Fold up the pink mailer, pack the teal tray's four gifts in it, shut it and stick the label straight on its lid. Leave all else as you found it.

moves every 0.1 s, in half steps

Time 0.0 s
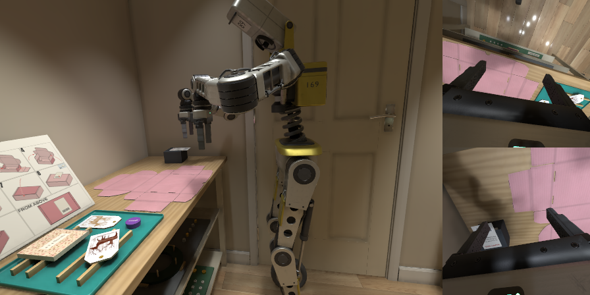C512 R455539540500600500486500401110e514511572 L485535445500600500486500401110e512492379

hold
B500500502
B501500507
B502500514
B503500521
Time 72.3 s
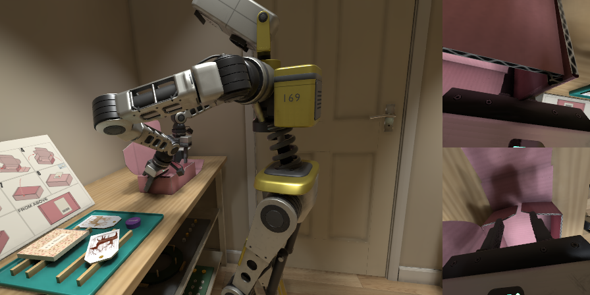C512 R447566507492600502596508472050e511486536 L422579455447583516472500404009e434501385

hold
hold
L493542502501502504510
L493544502501502504503
hold
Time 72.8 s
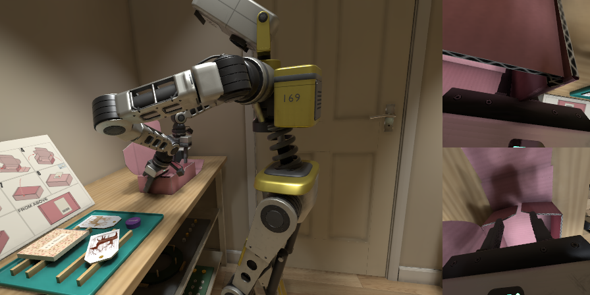C512 R447566507492600502596508472050e511487536 L422579456448584517471501404012e434501385

hold
hold
R505526504 L492524499e502510511
R508526503 L492510499e499498508
L491496501
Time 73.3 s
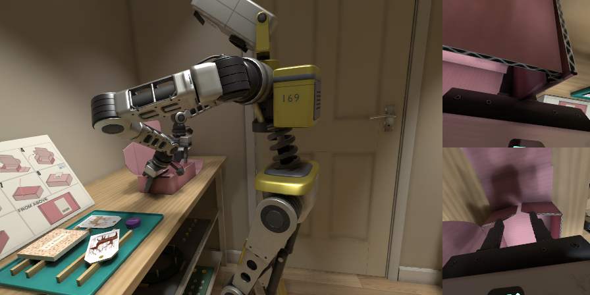C512 R447566507492600502596508472050e511486536 L422579456449584517471501404012e434500385

L491488501
R508526503 L493490502
hold
hold
hold
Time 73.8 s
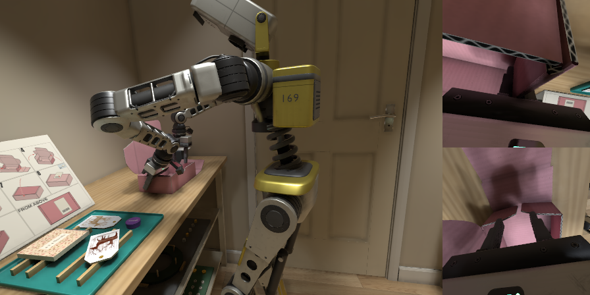C512 R447566508493600502596508472050e511486537 L421577456446582517471500404012e433499385

hold
hold
hold
L501504498
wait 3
L500502500500500500495
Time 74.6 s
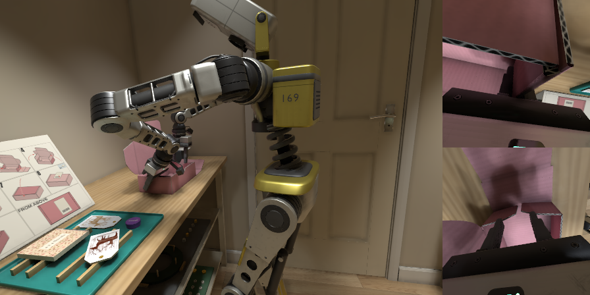C512 R447566507493600502596508472050e511486537 L422577455445582517471500404012e434500385

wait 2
L497500501
L497502501500500500497
hold
L498510499
L498520499
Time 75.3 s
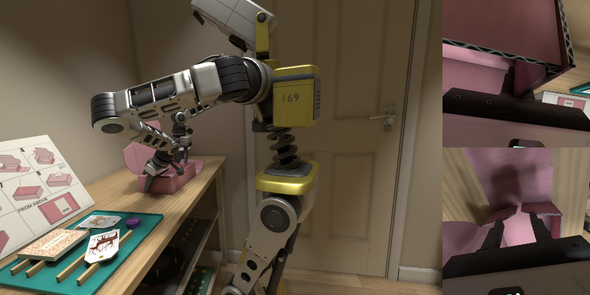C512 R447566507493600502596508472050e511486536 L422578455445582517471500404009e434500385

L496530499
L497546497
L497552497
R508528503 L499552497499500497504
hold
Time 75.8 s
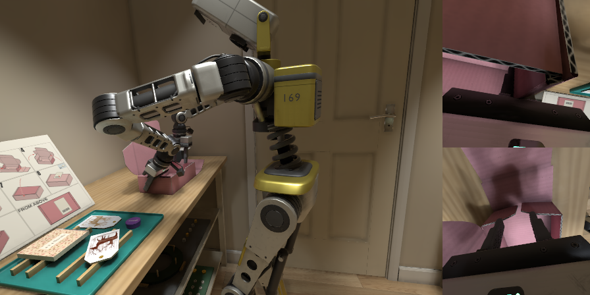C512 R447566507491600502596509472050e511486536 L422578455444581517471500404009e434501385

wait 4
L498548495499500497490
L498550495
hold
hold
hold
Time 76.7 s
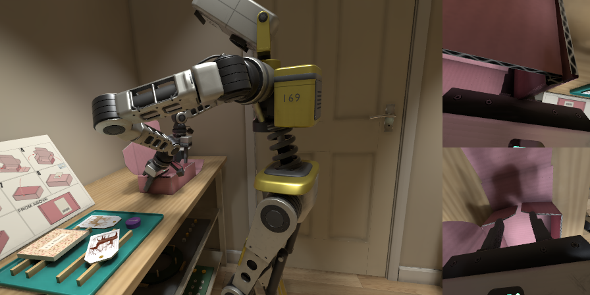C512 R447566507491600502596509472049e511486537 L422578455445582517471500404009e434501385

L495506502
hold
L495506502500500500500
hold
L497502501500500500500
hold
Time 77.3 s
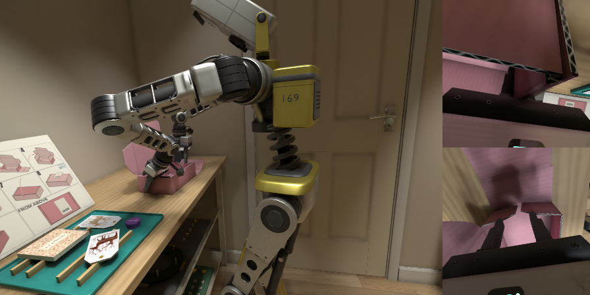C512 R447566507492600502596508472049e511486537 L422578456445582517471500404008e434501384

hold
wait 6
L499502502500500500510
L499502502500500500504
hold
hold
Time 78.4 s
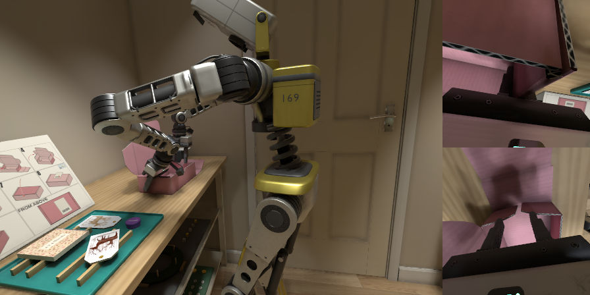C512 R447566507492600502596508472050e511486537 L422578456446582517471500404013e434501384

hold
hold
R508528503499498491500
R508526503496498486500
R508526501496500488500
hold
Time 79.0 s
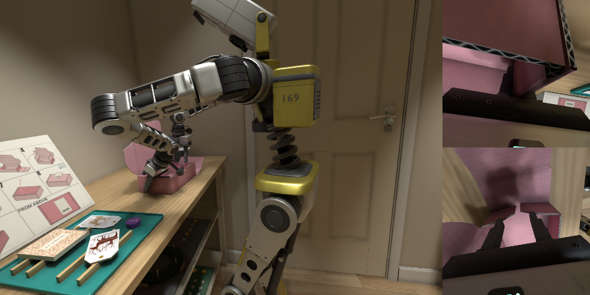C512 R447566507497600501596503472049e510487536 L422578456446582517471500404013e434501384

hold
L499526497499500502496
L498542495
L498546493
L498548493
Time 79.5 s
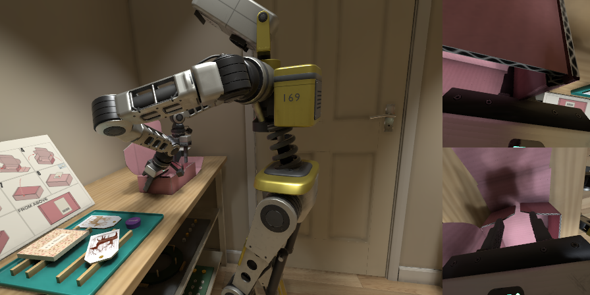C512 R447566507497600501596503472049e510487535 L422579456445582518471501404010e434502384

L498556493496500501497
L499566491
L497578490
R493506502501500498500 L495506502498500499500
hold
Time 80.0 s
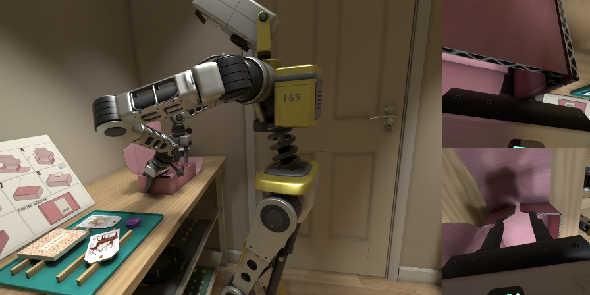C512 R447566507497600501596503472050e510487535 L422579455446583517471500404009e434502384

R497508503
R504508501498500499500 L497502503504500508500
hold
R504514499499500497496 L497504501
R507524498498500495500 L497506501
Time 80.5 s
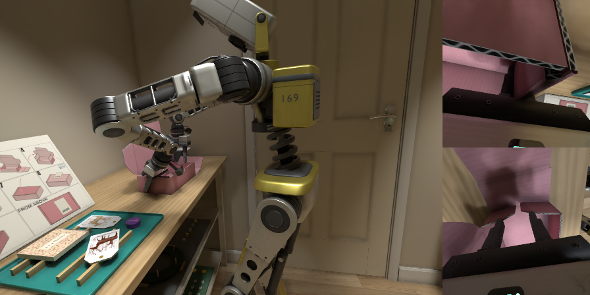C512 R447566508497600501596503472046e510487535 L421579456448584516471500404009e434502384

R507530498 L497510501
L497516501
R507528498 L498522499
L499526497e503512503
L499530497e504516506
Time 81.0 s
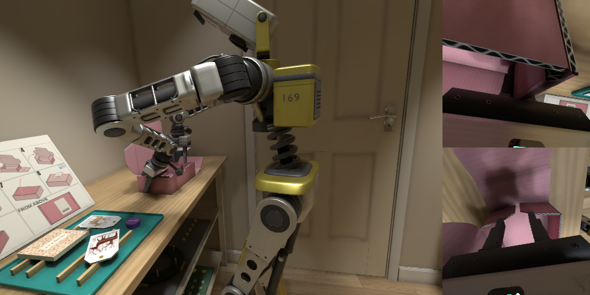C512 R447566508497600501596503472045e510487535 L421579456448584516471500404009e434502384

L499534497e504518506
L499536497
R505526498498500495500
hold
hold
R502524488 L499530496
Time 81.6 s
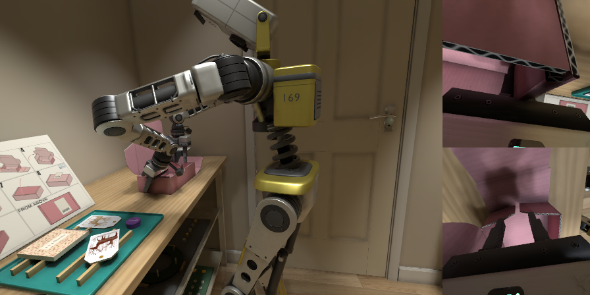C512 R447566508497600501596503472045e510487535 L421579456448584516471501404009e434502384

R500522481 L499526496
R501522479 L499520497
R503518484 L498514499
R505506491 L498512499
R508488496
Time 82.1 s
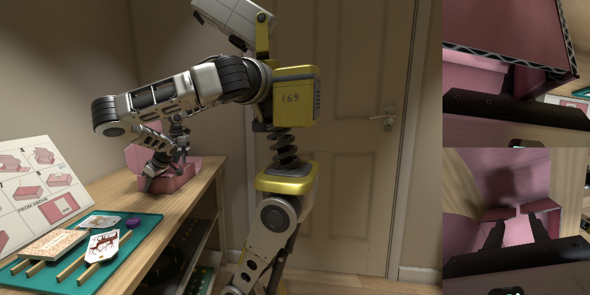C512 R446566505499600500596501472046e508487534 L421579456448584517470500405009e434502384

R506466506499504497500
R503452516500514500500e511468512
R506458525499536497500e514470513 Le502508505
R510472533499560497500e521478518
R512480538499574497500e519484517
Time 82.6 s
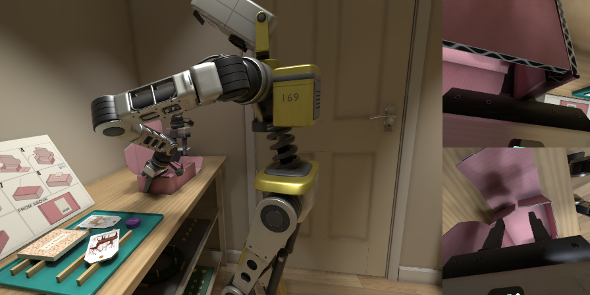C512 R448556510500600499585500448047e512481537 L421579456448584517470501405009e434502384

R512480538499574497500
R507490523501546498500
hold
R498502499500502500500
hold
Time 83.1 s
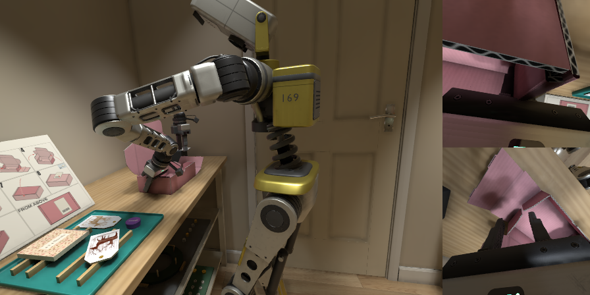C512 R450553515501600499561499421047e515479540 L421579456448584517470501405009e434502384

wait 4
R498502499
hold
hold
hold
R510510537504528501509
R523518575508558501500
R528520590508568501500
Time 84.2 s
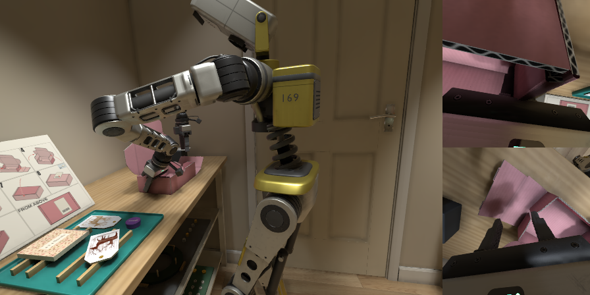C512 R453555523500600502543502410056e519480543 L421579456448584517470500404009e434502384

R528520590508568501500e535498522
R528520590508568501500
R525520587508566501500
R523528574508558501500
R518538559511544499500
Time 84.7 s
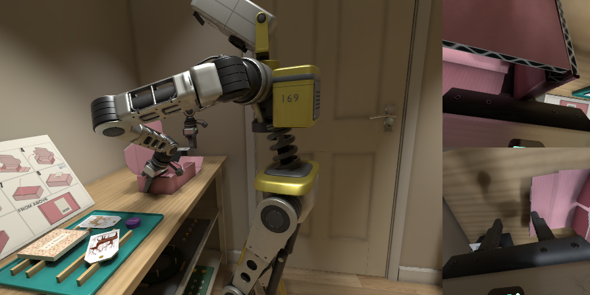C512 R460560546503600509482510402056e526481548 L421579456448584517470500404009e434502384

R510554533511526498500
R500560506511510498500
R491530476e475506487
R485490452
R481472443497498501500
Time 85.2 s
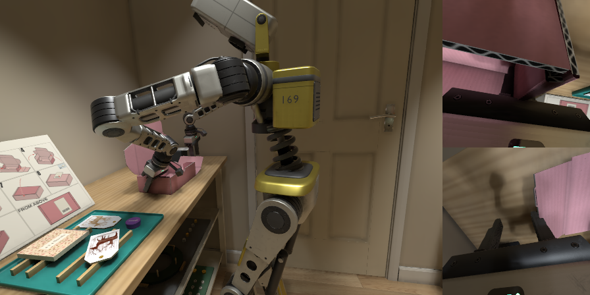C512 R460569546505599516470517406055e522484545 L421579456448584517470500404009e434502384

R480474440
R480476440496500499500
R479476438496500501500
R478478435490498503500
R480482436484498505500
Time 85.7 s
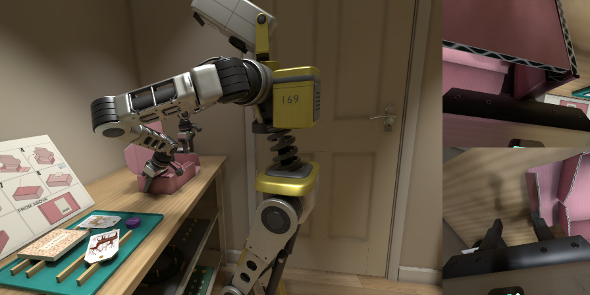C512 R456562531504599513470513406055e518482542 L421579456448584517470500404009e434502384

R478488433482500504500e490500492
R480494436484500505500e483498488
R488500462489500502500
R496502488
hold
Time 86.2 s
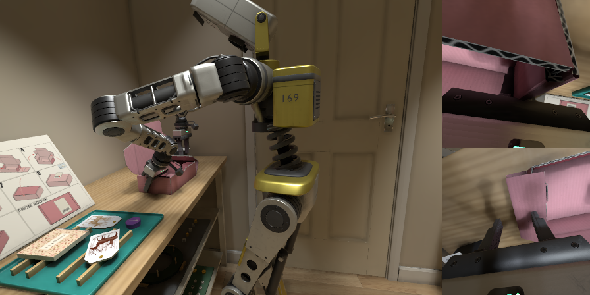C512 R451559517500600500470500405055e515482540 L421579456448584517470501404009e434502384

hold
R494506485487500508500
R489510469473500516500
R485514463473500518500
R481516462478500516500
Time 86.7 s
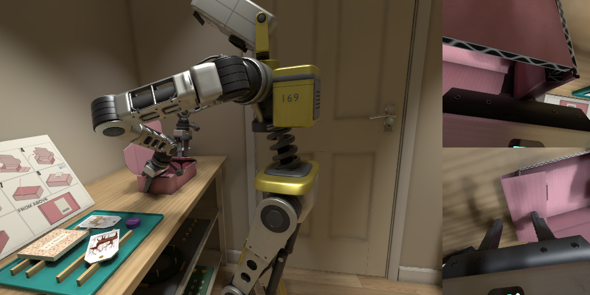C512 R449561512491598485471483406055e519486543 L421579456448584517470500404009e434502384

R481518462488502515500
R483520464502504513500
R483518469516504510500
R481514475524502510500
R478516484529502514500e465484473
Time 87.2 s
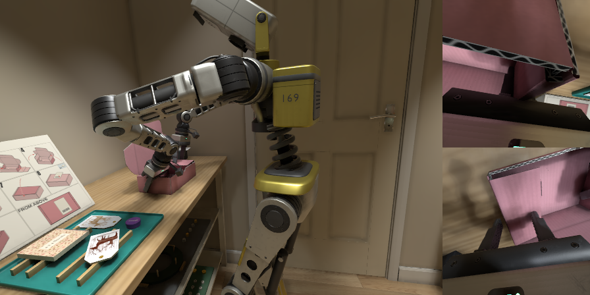C512 R445564503479597488471482406055e516487541 L421579456448584517471501404009e434502384

R478526497530504517500e470488475
R478530509527502520500
R477534518522500522500
R480534527515502524500
R485528531511502525500
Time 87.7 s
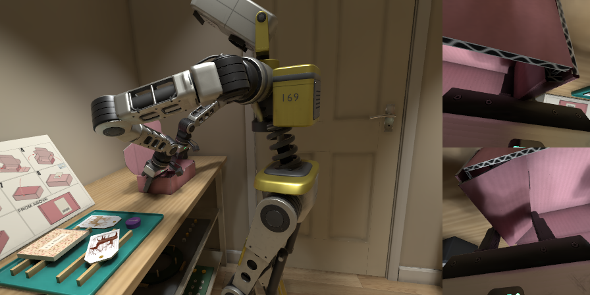C512 R439572505459591512470499404056e512488537 L421579456448584516471500404009e434502384

R492524531508500520500
R493516527506500515500
R496508518
hold
hold
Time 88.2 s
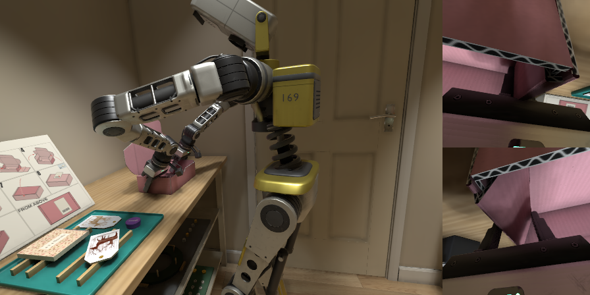C512 R438575510449585515471500404056e515492539 L421579456448584516471500404009e434502384

R494506504503500503460
R492510506504500508460
R494510504502500507460
R495506515505502504484e500500500
R495506509
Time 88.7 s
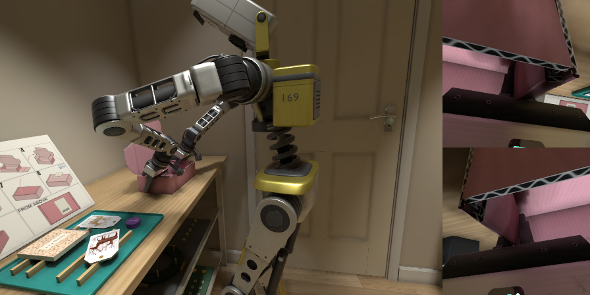C512 R437577510445582516471500404011e515494539 L421579456448584516471500404009e434502385

R497508503502500501500
R497512503
R497520503500500500497
R497528503
R499536504
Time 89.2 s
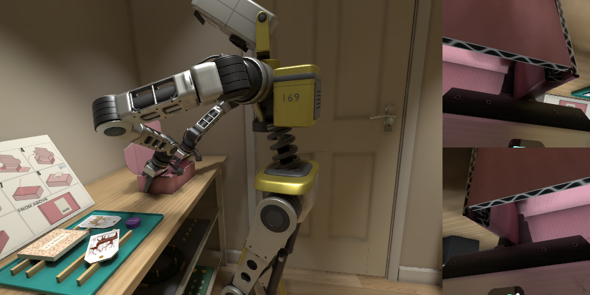C512 R437577510444581517471500404009e515494539 L421579456448584516472500404009e434502385

R499544502
R499550502
R499550502499500496500
R499546502
hold
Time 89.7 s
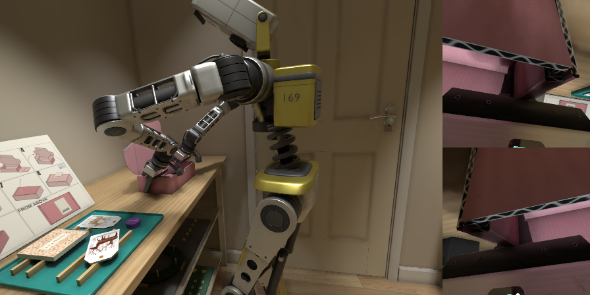C512 R437578510445582517471501404009e515495539 L421579456448584516472500404009e434502385

hold
R497516501500500500531 L496498501503502510540
R500488500499500497500e497482501 L495480502503502510540
R512454496495500484500 L510452497499502496540
R529422489491500470500 L531426489494502475540
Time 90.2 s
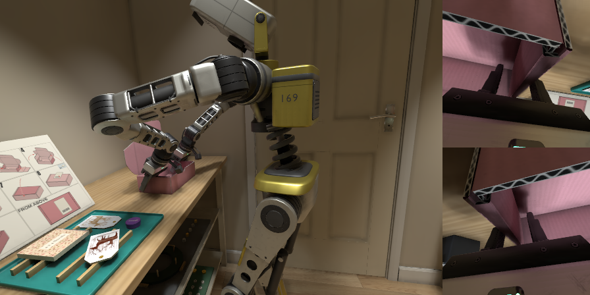C512 R438576511448584516471501404040e514490539 L421577456447583516472500404049e434499383

R545412492488500460500 L542414476488500460540
R545410498486494455500 L539416465486500455510e496438463
R536414506490474461500 L525436439489500458500
R525420513495454471500 L506460413491498465500
R515428518496440480500 L489480395491496471500
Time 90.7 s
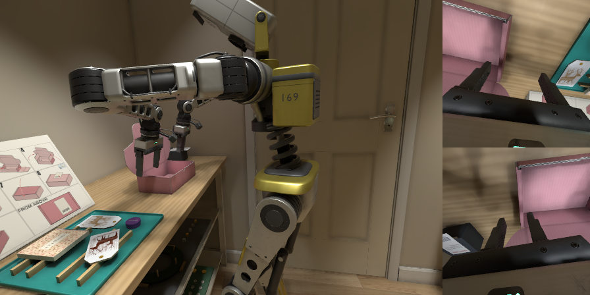C512 R448551511481598503489501401040e519473542 L429556442482598506472501404092e434487368

R509432524496432486500 L478490387493496477500
R507434528498430489500 L467496387496496482500
R506436525499430489500 L460502389496496488500
R493444525498430493500e494488494 L450506392498494495500
R478454526497428497500e484490486 L443508396
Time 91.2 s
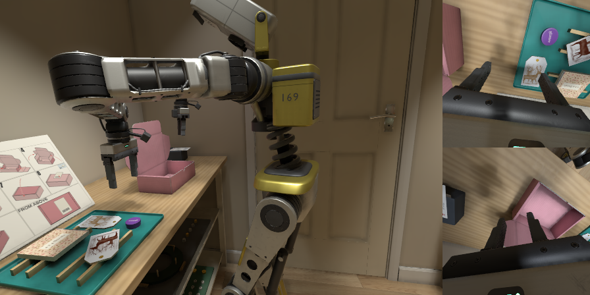C512 R449533518493599492552497415040e522470543 L419555411497600502477501403092e445486343

R461466527497428501500 L443510396498496499500
R447478524497430508500 L443510396498496499500
R437486523494430511500 L440510397500496500500
R435490522494434511500 L440510397500496500500
R459496514497458508500 L440510397500496500500
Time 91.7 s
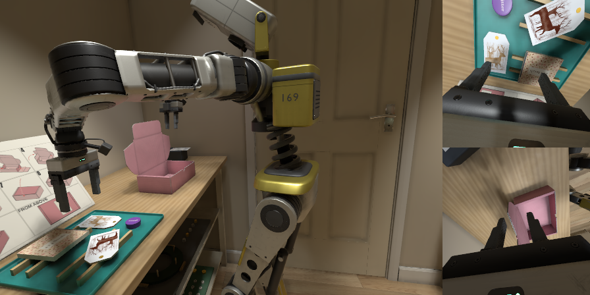C512 R435526525496599484594498465040e510473534 L403557382498600502480501402092e455486332

L446508403500496500500
R499500504 L469504441
L489502482
hold
hold
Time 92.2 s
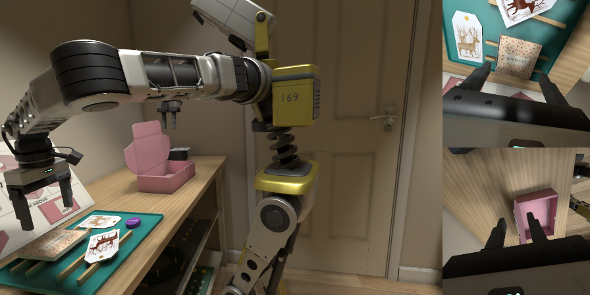C512 R433526526495598483596500471040e508474533 L396558368498600502482502402092e457486331

L502500501
hold
hold
R503500499
hold
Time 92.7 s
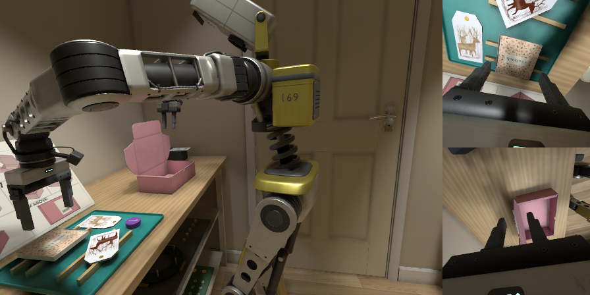C512 R434526525495598483596500471040e508474533 L396558369498600502482501402092e457486331

R500498500
hold
hold
L497538501498500499518e486500510
L494572500497500497500
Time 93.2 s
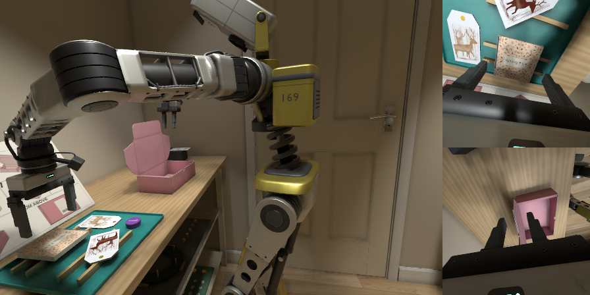C512 R434525525495598483596500471040e508474533 L395564369498600501482500402110e456486332

L494570500
L498554499
L500542500
L500534500
L500520500
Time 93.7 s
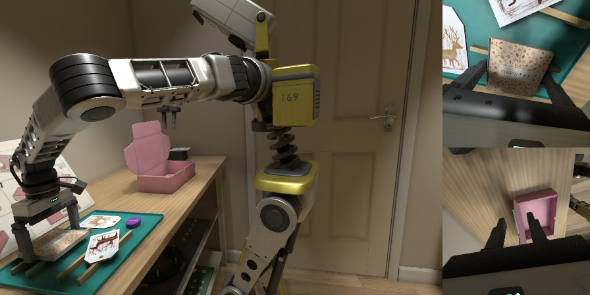C512 R433526525495598483596500471040e508474533 L395577368499600500482500402110e451489336

hold
hold
hold
L500500500
hold
L501498498
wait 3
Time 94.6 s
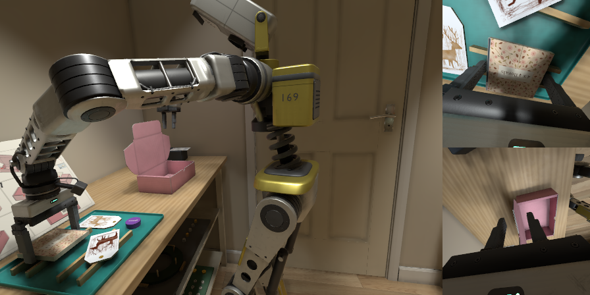C512 R434526525495598483596500471040e508474533 L395577368499600500482500402110e451489336

L500500500498500499497
hold
L500500500500500500497
hold
L500500500500500500497
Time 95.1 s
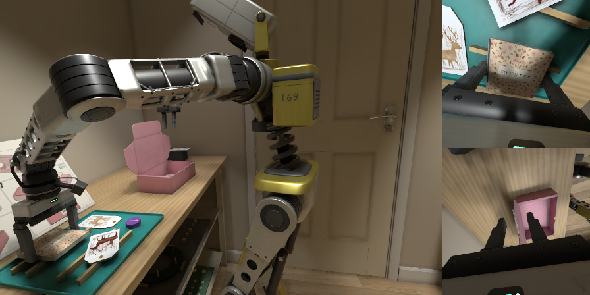C512 R434526525495598483596500471040e508474533 L395577368499600500482500402102e451489336

hold
L500500500500500500497
hold
L500478500
L502438501
L504414508
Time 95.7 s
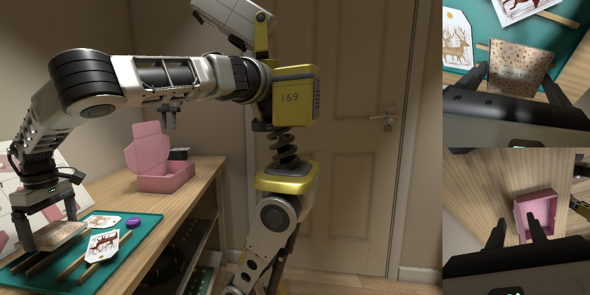C512 R433526525495598483596500471040e508474533 L395568369499600500482500402102e453488334

L509414516501500498500
L522434539501502498500
L539458572
L552478596498504499500e482492515
L559488611e471494528
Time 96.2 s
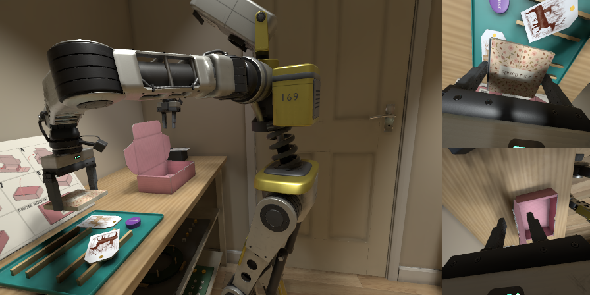C512 R434525525495598483596500471040e508474533 L403555383499600500480500402102e453485334

L562492616500504500500e466498537
L564494615501506498500e461498546
L564492615e457498557
L560494616500504500500e453496570
L555498616502504501500
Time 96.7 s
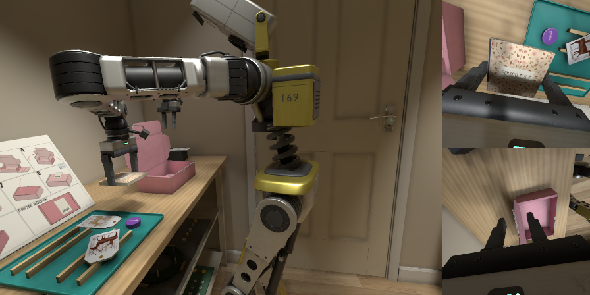C512 R433526525495598483596500471040e508474533 L422553419499600499476499403102e442484349

L551500617503504499500
L546502617501504498500
L540504619
L533506619500502500500e478506613
L531508619e489506619
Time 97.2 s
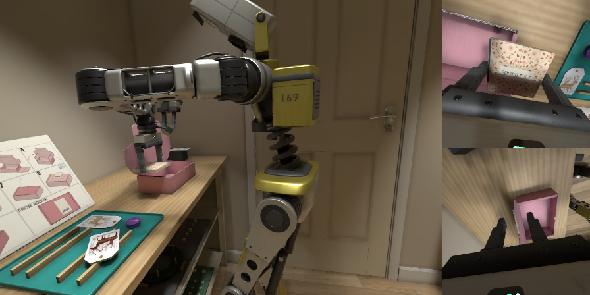C512 R433526525495599484596500471040e508474533 L432554449500600499473499404102e432486378

L529508618502502501500e500508618
L529510620e510510618
L527510619502502501500e521514617
L527510619502504501500e532512617
L521506592
